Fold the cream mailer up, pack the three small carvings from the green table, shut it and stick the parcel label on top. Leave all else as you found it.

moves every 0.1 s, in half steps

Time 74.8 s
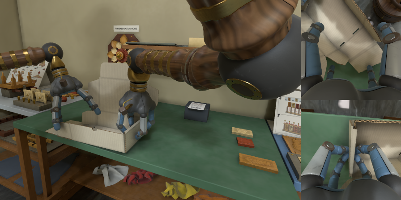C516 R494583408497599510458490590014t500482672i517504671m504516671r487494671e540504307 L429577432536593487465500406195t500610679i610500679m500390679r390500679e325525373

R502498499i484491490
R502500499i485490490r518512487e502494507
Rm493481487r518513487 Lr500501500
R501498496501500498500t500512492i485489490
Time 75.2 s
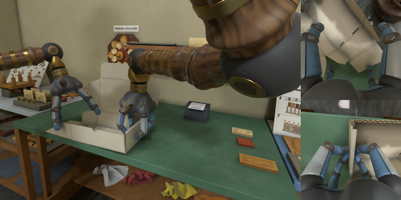C516 R494583408497599510458490590014t500482672i517504671m504516671r487494671e541503307 L429577432536593487465500406195t500610679i610500679m500390679r390500679e325525373

Ri485488490r518514487
R503498497m492481487r518515487
R502498499498500499500i485487490
R502498499i485486490r518516487
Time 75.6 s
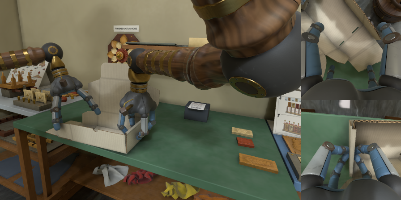C516 R495583408498599510458490590014t500482672i517504671m504516671r487494671e541503307 L429577432536592487465501406195t500610679i610500679m500390679r390501679e325525373

R501498498501500498500r518517487 Lr500499500
R501498496501500498500i485485490m491481488
Rr518518487
hold
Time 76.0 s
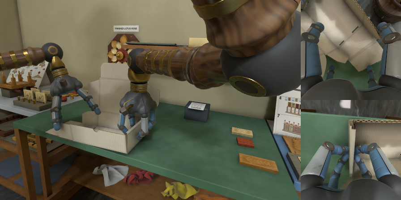C516 R495583408499600509458491590014t500482672i517503671m503516671r487495671e541503307 L429577432536592487465500406195t500610679i610500679m500390679r390500679e325525373

Ri485483490m490481487r518519486
hold
Rt501513491i485482490r518520486
hold
Ri486481490m489481488r518522486
R501498498
Rt501513491i486480489m489481487r519523485
hold
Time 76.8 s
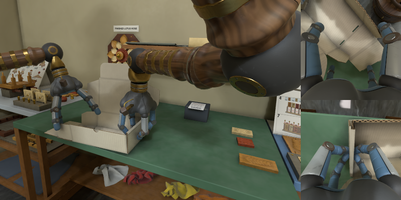C516 R496583408499600509458491590014t500482672i517503671m503516672r486495671e541503307 L429577432536592487465500406195t500610679i610500679m500390679r390500679e325525373

Rt501513491i486479489m488481487
hold
hold
hold
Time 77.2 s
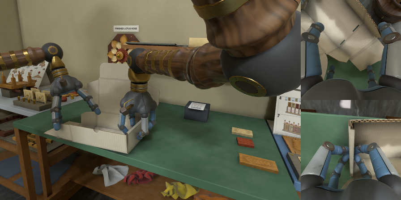C516 R496583408499600509458491590014t500482672i517502671m503516672r486496671e541503307 L429577432536592487465500406195t500610679i610500679m500390679r390500679e325525373

hold
Rt501513491i486479490m487481487
Rt501513491
Rt501513491
Rt501513491
Rt501513491
Rt501513491m487482487
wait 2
R503500505500504500500 L510500509500506500500
